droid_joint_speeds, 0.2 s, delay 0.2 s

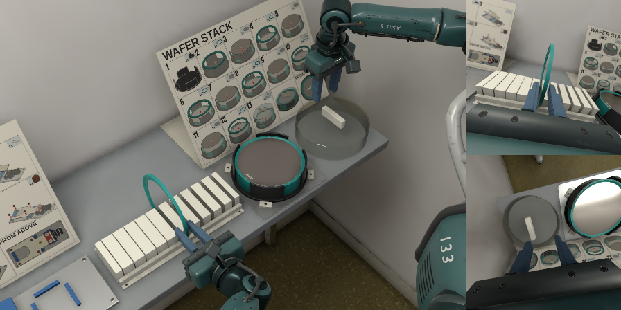R joints 100 51 -97 79 -84 91 -139, 535 -333 1041, 1 1 -100, 24 97 1, 44. L joints 84 40 -123 110 -28 -64 -57, 571 124 977, 96 -24 -12, -24 -97 0, 18. Torso joints 429. Base. Camera 83 564 1920, 42 -52 -74, -79 -61 -2

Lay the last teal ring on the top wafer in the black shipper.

[0.00, 0.00, 0.00, 0.00, 0.00, 0.00, 0.00, 0.60, 0.00, 0.00, 0.00, 0.00, 0.00, 0.00, 0.00, 1.00, 0.000, 0.000, 0.000, 0.00]
